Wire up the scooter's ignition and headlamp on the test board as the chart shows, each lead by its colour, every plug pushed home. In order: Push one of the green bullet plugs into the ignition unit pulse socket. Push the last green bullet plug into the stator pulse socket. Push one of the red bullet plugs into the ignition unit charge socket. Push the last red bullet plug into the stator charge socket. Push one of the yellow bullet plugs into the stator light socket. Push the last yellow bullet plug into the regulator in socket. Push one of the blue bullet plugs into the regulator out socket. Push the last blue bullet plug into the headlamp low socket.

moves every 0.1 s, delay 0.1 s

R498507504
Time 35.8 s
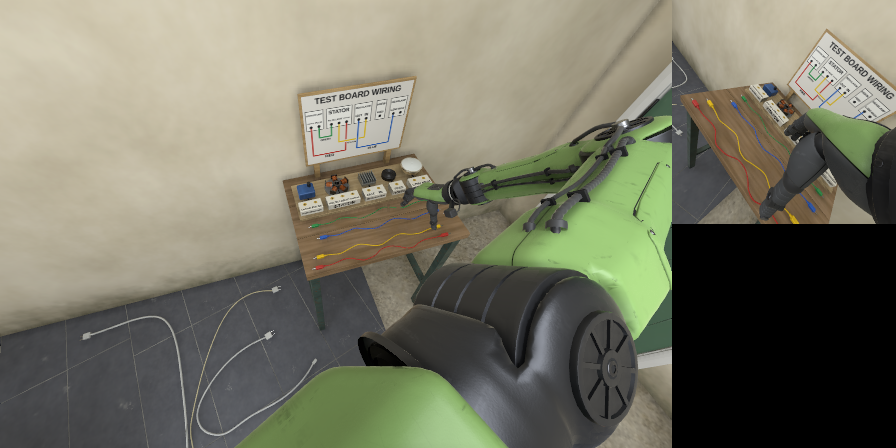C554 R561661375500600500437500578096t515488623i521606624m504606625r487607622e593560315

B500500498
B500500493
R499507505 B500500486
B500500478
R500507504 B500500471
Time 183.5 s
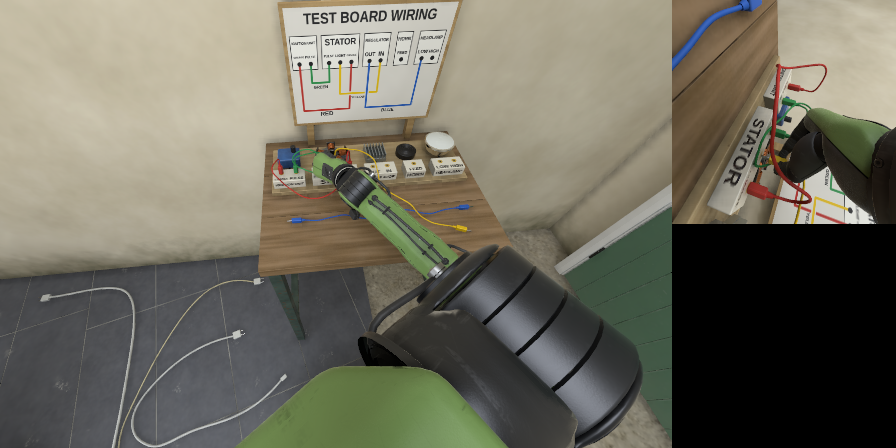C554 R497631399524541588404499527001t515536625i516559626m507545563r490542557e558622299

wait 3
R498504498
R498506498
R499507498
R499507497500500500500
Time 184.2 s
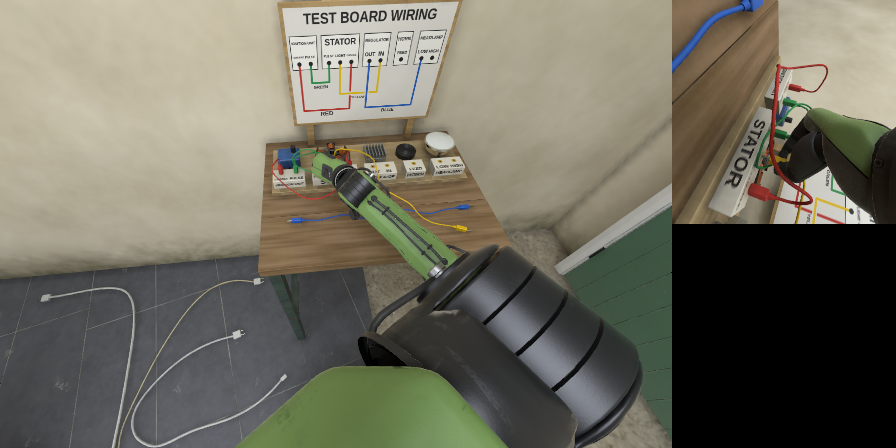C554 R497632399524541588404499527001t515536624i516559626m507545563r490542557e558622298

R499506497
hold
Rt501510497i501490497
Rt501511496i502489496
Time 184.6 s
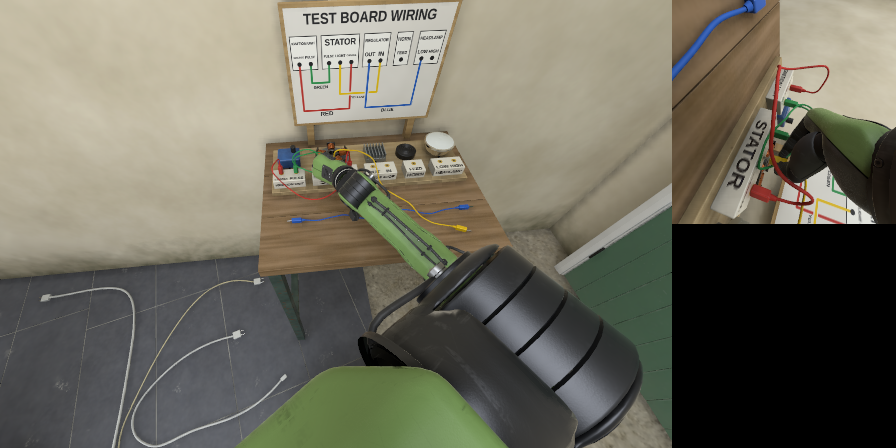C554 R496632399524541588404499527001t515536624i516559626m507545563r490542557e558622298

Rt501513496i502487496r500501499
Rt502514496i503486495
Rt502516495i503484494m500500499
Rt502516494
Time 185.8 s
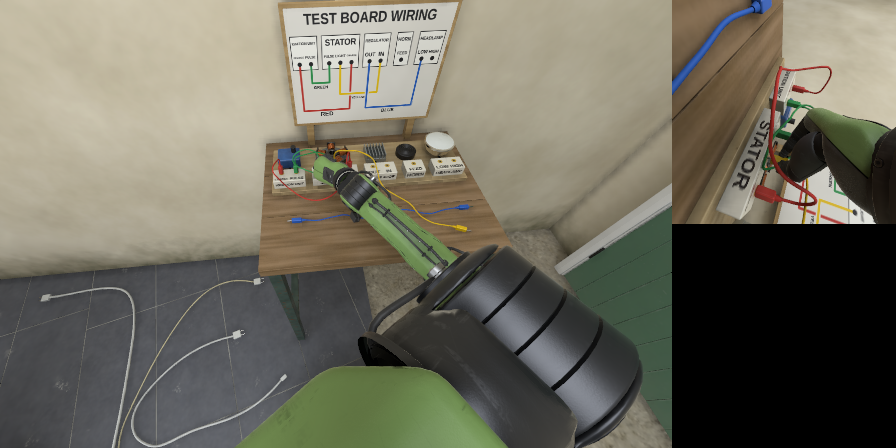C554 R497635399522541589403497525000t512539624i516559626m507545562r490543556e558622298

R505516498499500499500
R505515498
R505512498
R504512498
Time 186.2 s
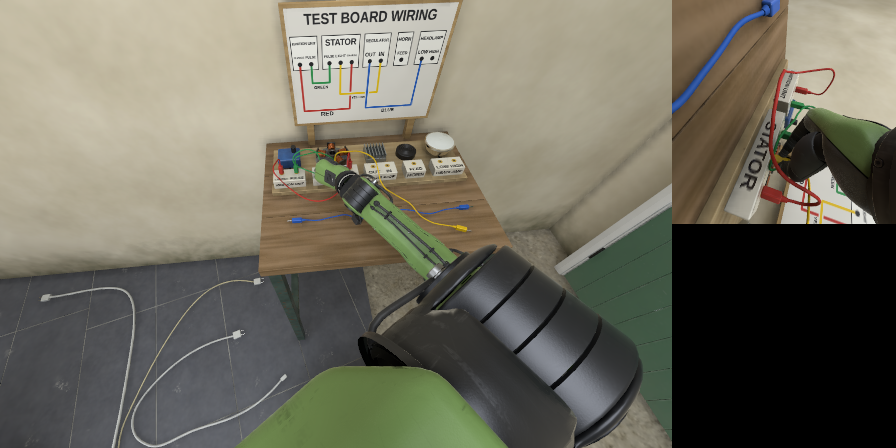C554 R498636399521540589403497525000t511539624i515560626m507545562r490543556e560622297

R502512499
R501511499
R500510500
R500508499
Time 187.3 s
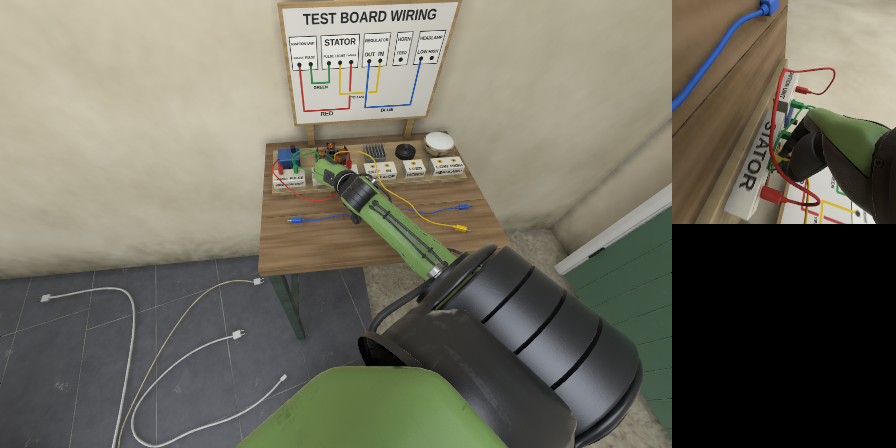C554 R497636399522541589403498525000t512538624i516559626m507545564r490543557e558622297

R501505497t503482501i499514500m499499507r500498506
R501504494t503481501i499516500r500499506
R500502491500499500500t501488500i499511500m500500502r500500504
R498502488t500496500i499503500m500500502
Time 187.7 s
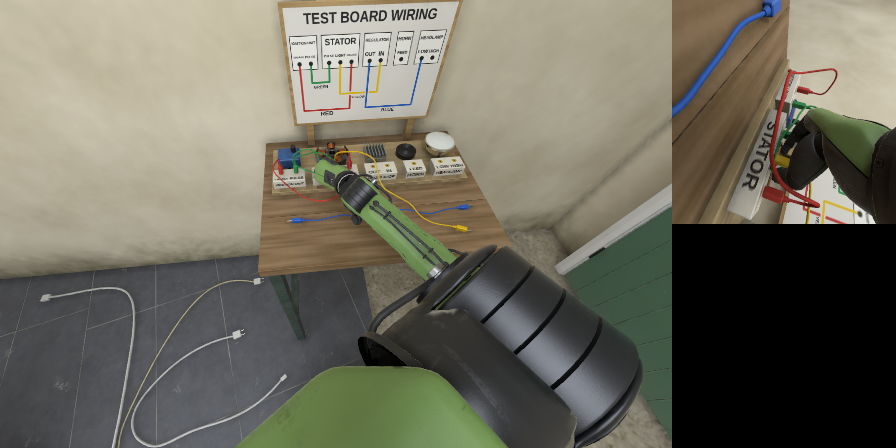C554 R498636398523542588403499525022t515521625i515572625m506544571r490540564e560622296

R497501486500498500500i500501500m500500502
R498497483t500501500m500500502
R501490479499499501500i500499500m500500502
R509482472497501501500
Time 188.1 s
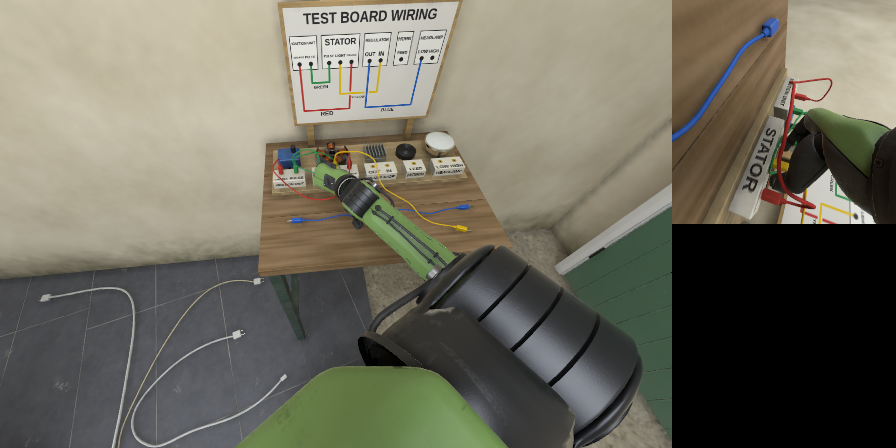C554 R497635392520542588403499523024t515520624i515574625m506544573r490541566e563621294

R519478467494504500500
R528479468490512501500
R534484472488520503500
R537489477488526504500
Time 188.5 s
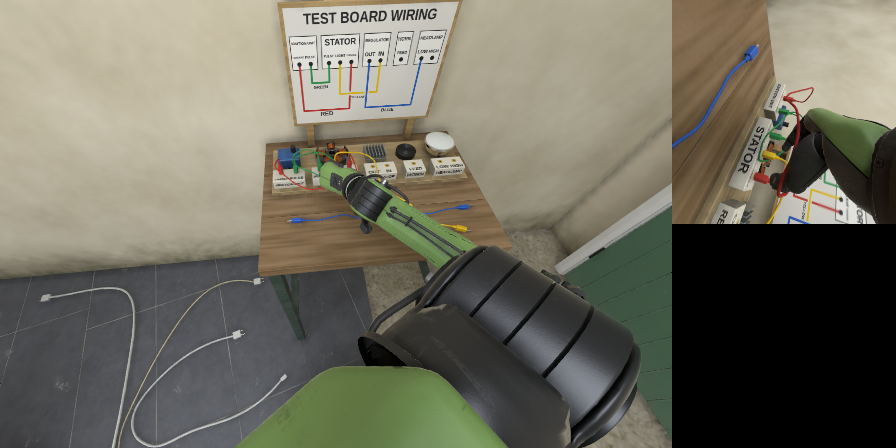C554 R505625381529551581406500533023t515520624i515574625m506543574r490541566e577611297

R537493481490529505500
R537497484492530505500
R537500486494530505500
R538502488496531504500
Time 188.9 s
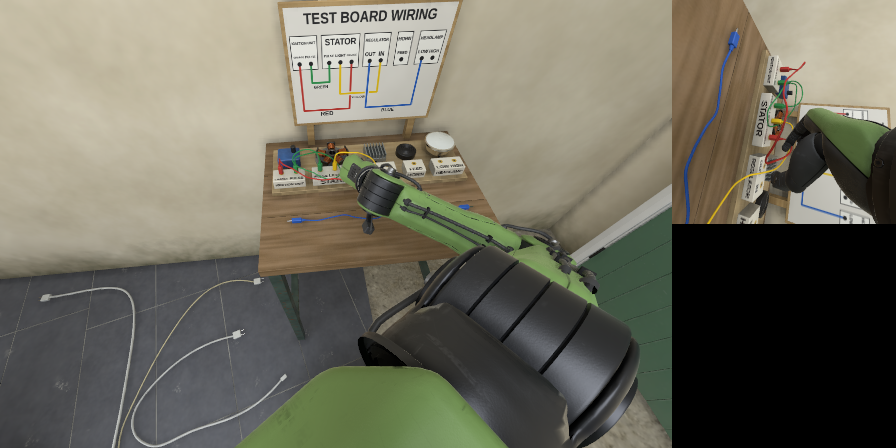C554 R522621373551564557425500567023t515521624i515574625m506543574r490541566e583602302

R537504491497531503500
R537506492498531503500
R537508494500531502500
R538511495500531501500
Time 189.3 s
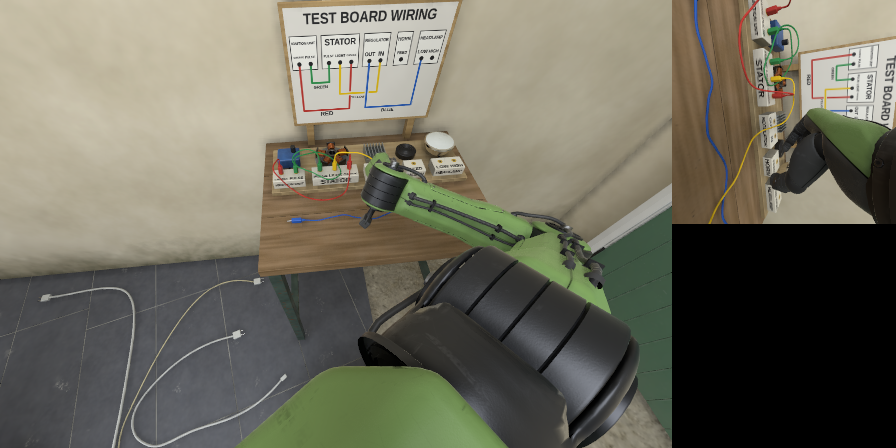C554 R539622369566569529460500592023t515521624i515574625m506543574r490541566e585597304

R536514496501530501500
R534519496502527501500
R532523497503523501500
R525526498502519501500
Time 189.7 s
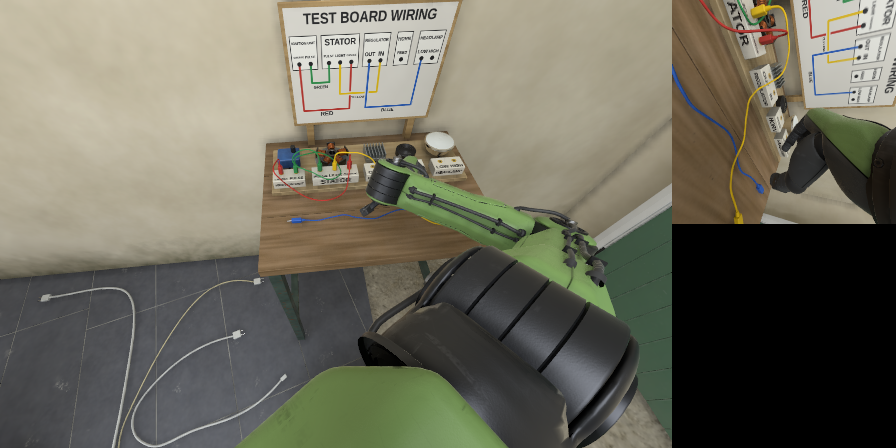C554 R555627366571570503499498600023t515521624i515574625m506543574r490541566e586596304

R516527500500516502500
R507524501499511503500
R501520501498507502500
R498512501499504501500
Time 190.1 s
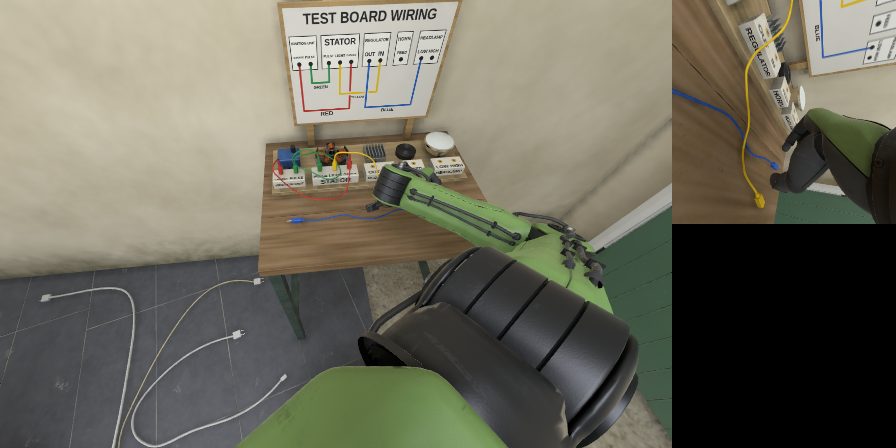C554 R563637365568573487520498598023t515521624i515574625m506543574r490541566e584600302

hold
R496503501500500500500
hold
B500500499
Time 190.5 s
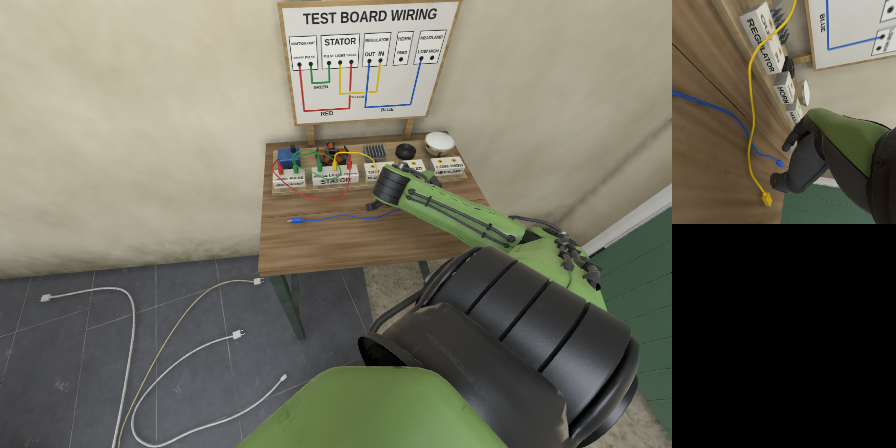C554 R563638365567573486521499598023t515521624i515574625m506543574r490541566e584601302

B497500489
B492500474
R498504500 B488500462
B488500463
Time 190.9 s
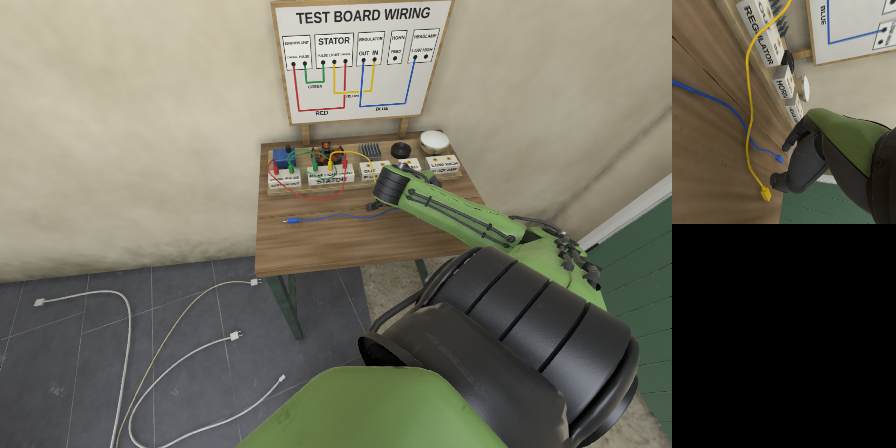C554 R563638365567573486521499598023t515521624i515574625m506543574r490541566e584601302

B493500476
hold
R493503502
hold
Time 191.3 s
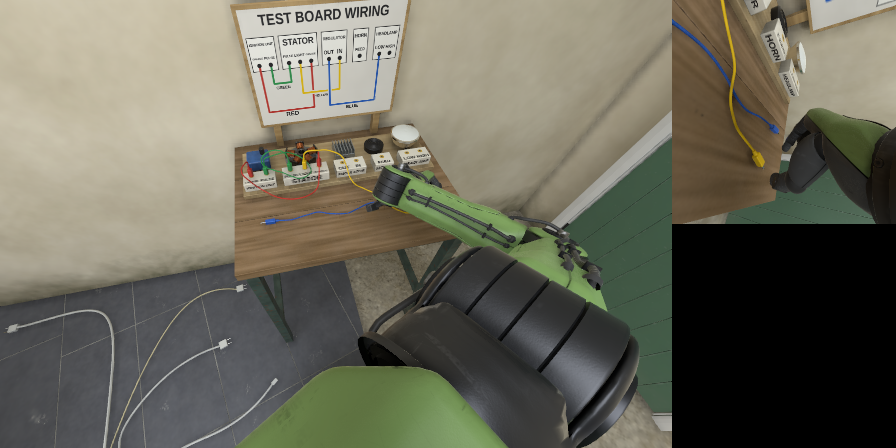C554 R563638365567573486521499598023t515521624i515574625m506543574r490541566e584601302

R497503500
hold
hold
hold
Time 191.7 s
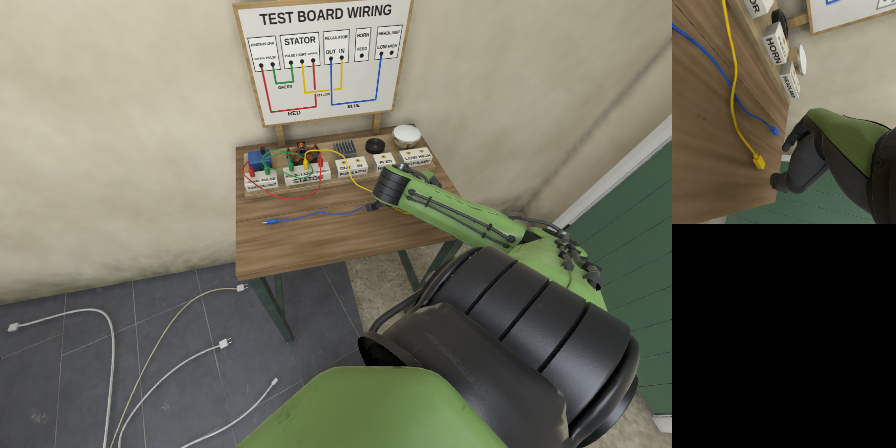C554 R563638365567573486521499598023t515521624i515574625m506543574r490541566e583601302

hold
hold
R498514500500500501500t500504500i500495500
R500524499501500503500
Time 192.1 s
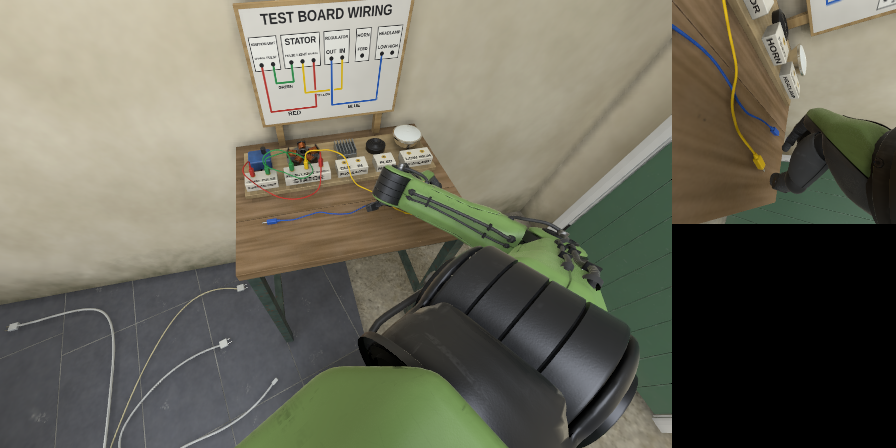C554 R563640365566574486521499598021t515522624i515572625m506543574r490541566e584601302

R501527499501500503500i500495500
R501523499500500502500t500503500i500495500
R499519500500500502500t500503500i500495500
R498514500t500503500i500495500
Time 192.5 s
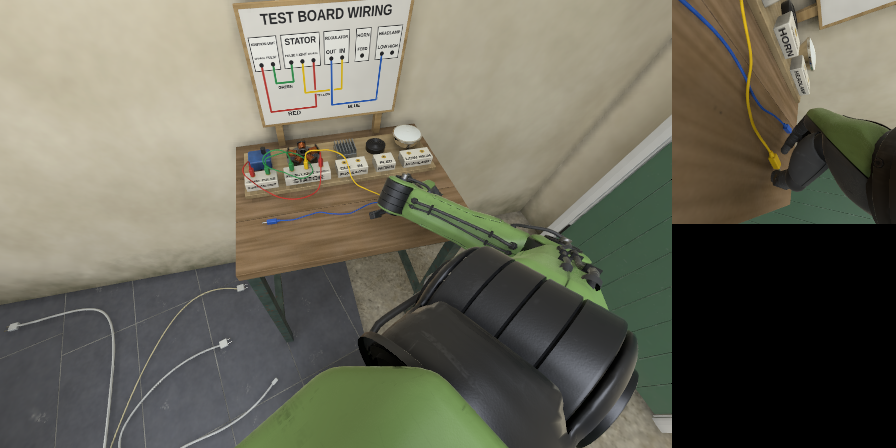C554 R565647364564576486521500598015t515525624i515567626m506543574r490541566e585603299

R497509500t500504500i500495500
Rt500504500i500495500
R496506501t500504500i500494500
Rt500504500i501493500
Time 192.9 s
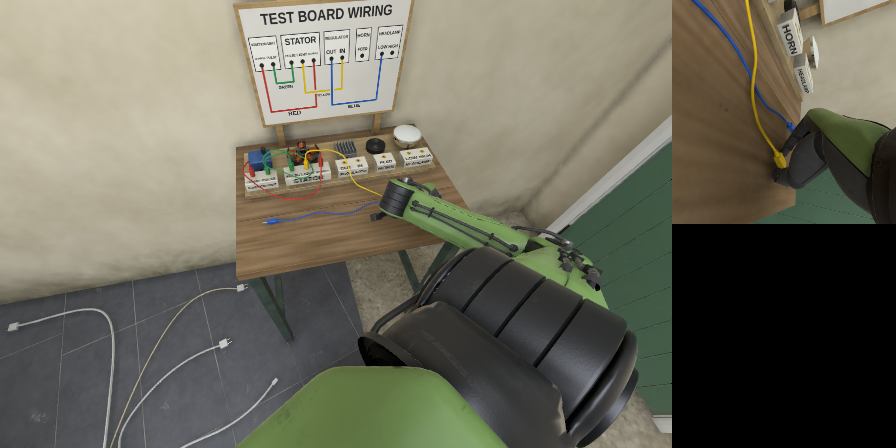C554 R565648364563576487521499598008t515530624i515563626m506544574r490541566e585603299

Rt500504500i501492499
Rt500504500i501491499
Rt500504500i501490499
Rt500504500i501491499
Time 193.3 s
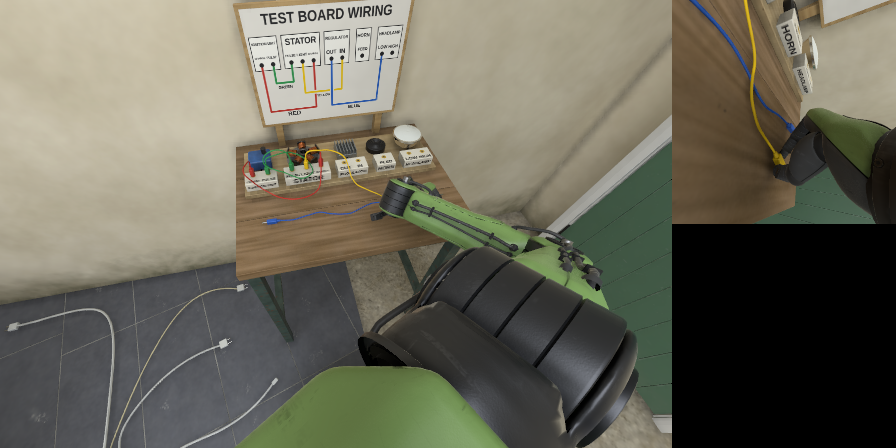C554 R565648365563576487521499598003t515534624i515559627m506544574r490541566e585602299

Rt500502500i501493498
Rt501507498i502488496m500500499r500500499
Rt502514495i503484494m500500497r500500497
Rt503518494i503485494
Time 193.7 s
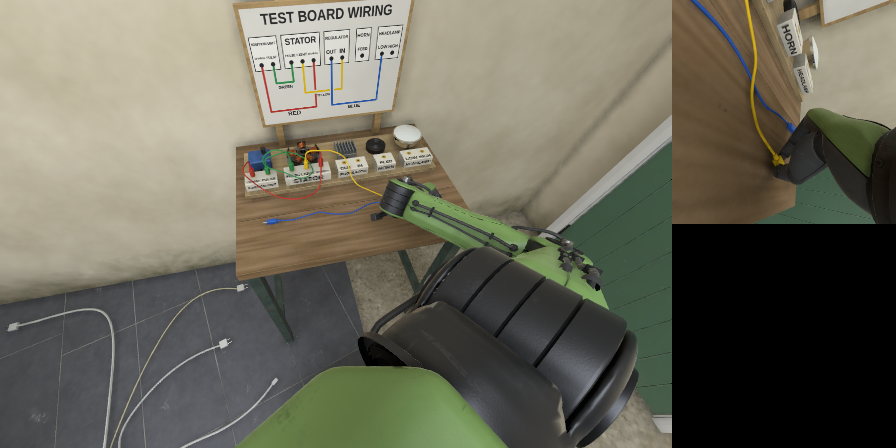C554 R565648365563576487521499598002t514532625i516553626m506544572r490541564e585603299

Ri502487494m500500497r500500497
Rt503517494m500500497r500500497
Rm500500497
Ri503485494m500500497r500500497
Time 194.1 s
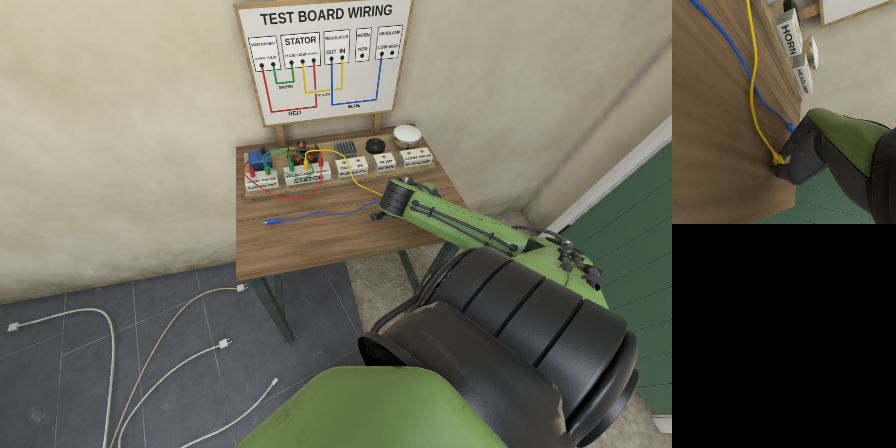C554 R565648364563576487521499598000t515534624i516556626m506544569r490541561e585603299

R496506500t502515495i503483494m500500497r500501497
R492498497503499501500t502517494i503482493m500500497
R487487492507498502500m500500497r500501497
R477475486510496504500t502513496i502485494m500500497
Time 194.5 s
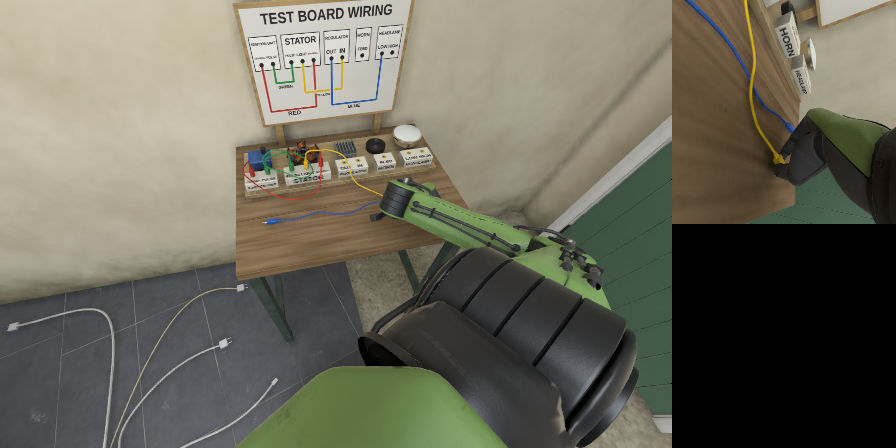C554 R563643362562578493519493598000t515534624i516556626m506544565r490542557e587600298

R467469480512495507500t502509497i502489496r500501498
R459469478511495511500t502511496i502488495m500501498
R454473480510495514500t502514496i502486495
R451479485509497519500t503516495i503485494
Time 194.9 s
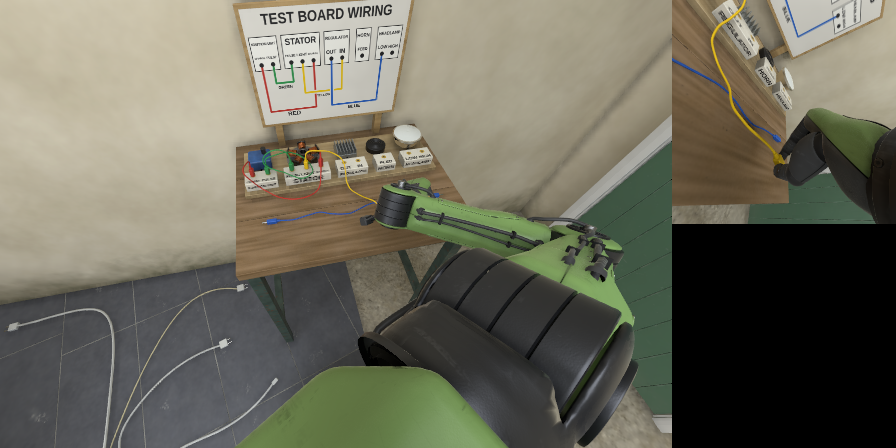C554 R546630355547587510514481597001t515534624i516556626m506545563r490543556e590595300

R449484491509500523500t503518494i503483493
R451488499508503525500i503482493
R454490506508506526500t502515495i502484494
R458489516509507525500t502511497i502487496r500501500
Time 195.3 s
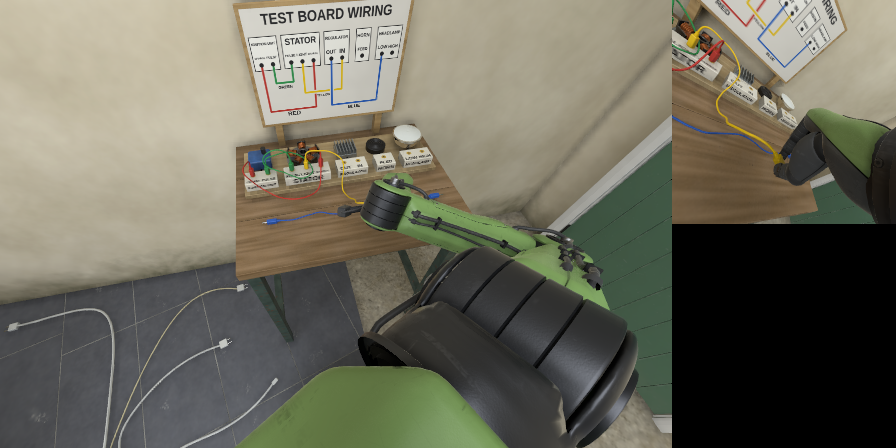C554 R529625355519596519525477594001t515535624i516556626m506545563r490543556e582605300

R462487525510507525500
R470488536511509523500t502510497i502489496
R480491546511511521500t502512496i502488495
R489497553511512519500t502514496i502486495
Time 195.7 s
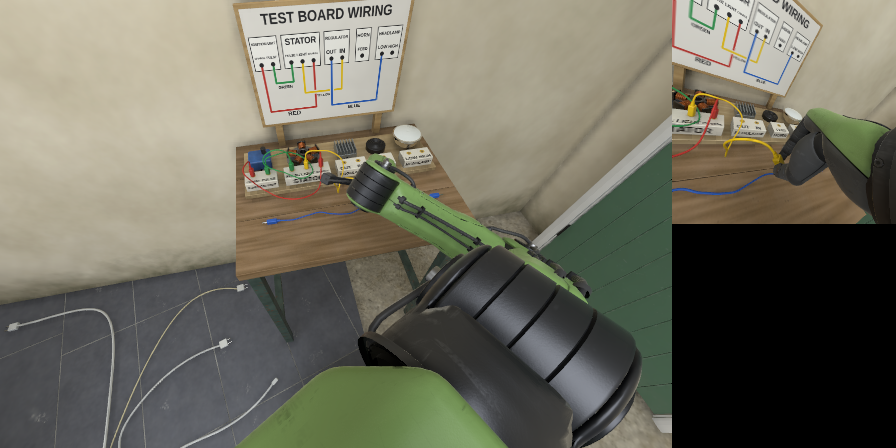C554 R517619370491594532545475586002t515534624i516556626m506545563r490543556e573609304

R496502555510512519500t503516495i503484494
R500507555510512520500t502517494i503482493
R503512555510511521500
R504518550508510522500
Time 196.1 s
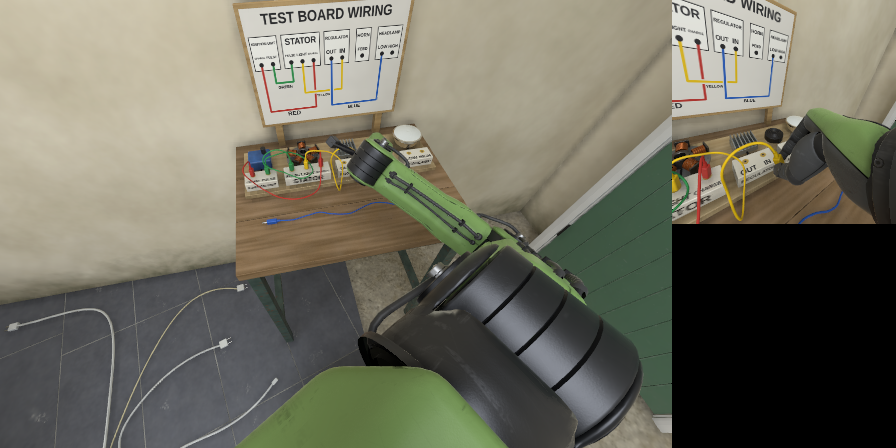C554 R516620393472584546564481574001t515535624i516556626m506545563r490544556e570608308

R504523542507510522500t503517494
R503524530505508520500
R502522520504506517500
R501518512503504513500
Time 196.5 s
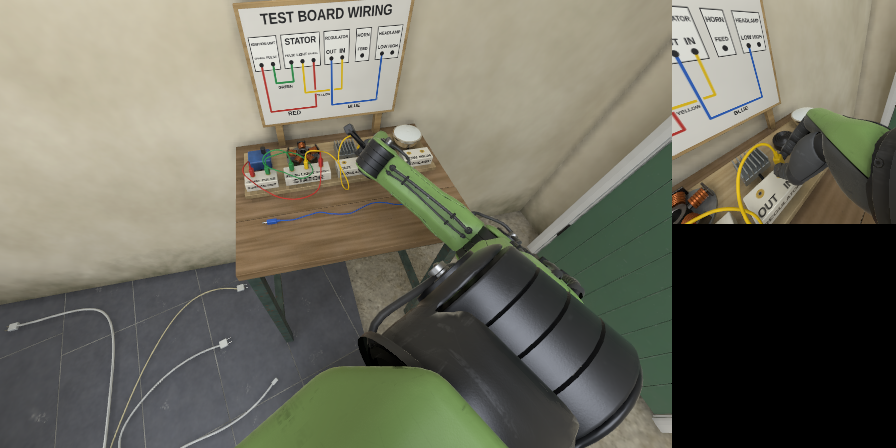C554 R517627407455570556576496565001t515535624i516556626m506545563r490544556e568610308

R500514507502503509500t503516494i503483493
R499510503502501505500t502511497i502488496
Rt502507498i502491497
hold
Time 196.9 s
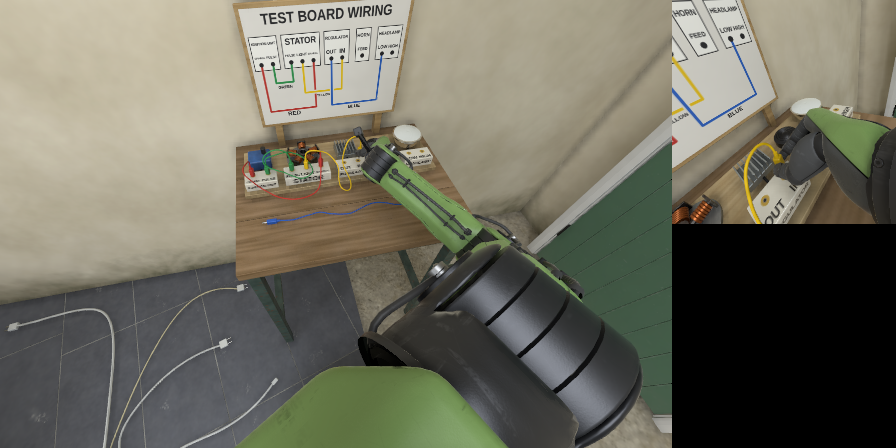C554 R518630409450564558577502564001t515534624i516556626m506545563r490544556e568610308

Ri501491497
Rm500500501r500499501
hold
hold
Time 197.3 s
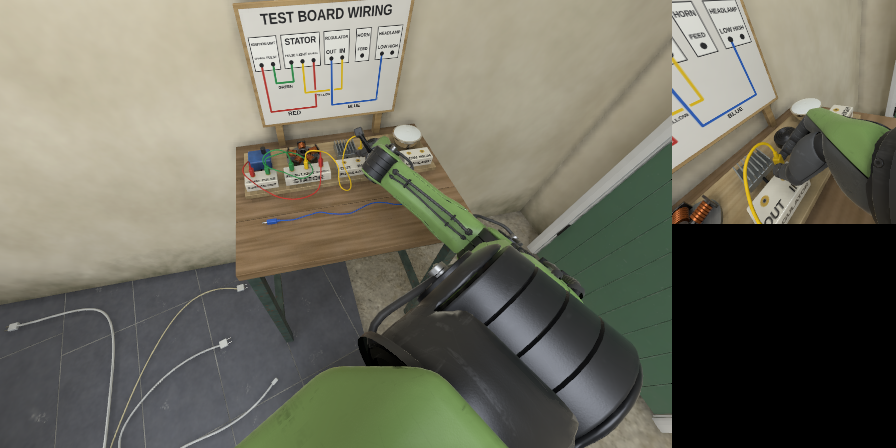C554 R518630409450564558577501564002t516534624i516556626m506545564r490543557e568610308

hold
hold
R495505500
R494505501
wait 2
R496504499500501500500
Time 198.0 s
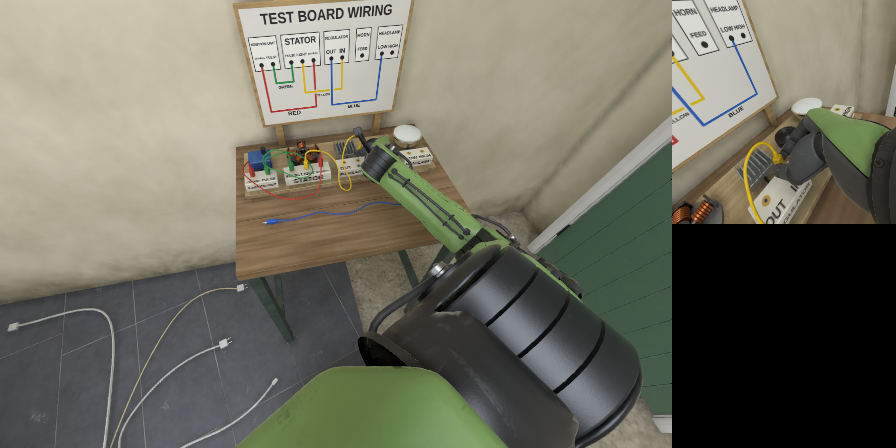C554 R517630410450565558577502564002t516534624i516556626m506545564r490543557e568610308

hold
R496505499500500500500
R496507498502497498500
R496508498502494497500
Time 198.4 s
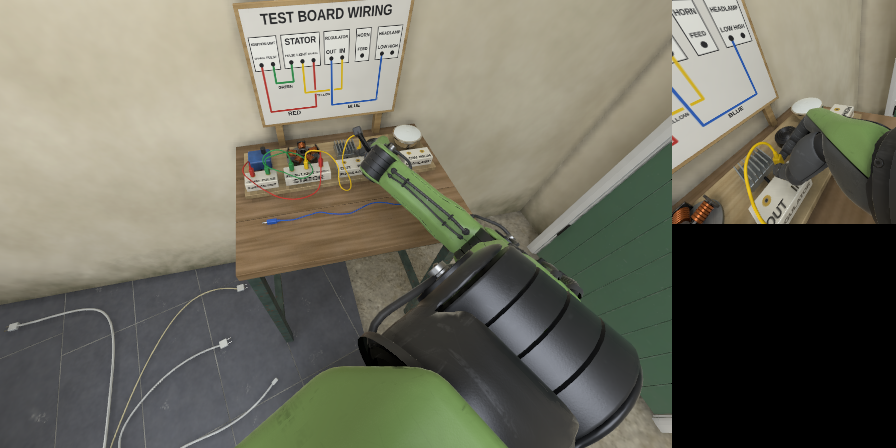C554 R517630410450565558577502564002t516534624i516556626m506545564r490543557e568610308

R497507499
R497508499501498499500
R497508499
R497508499501499500500
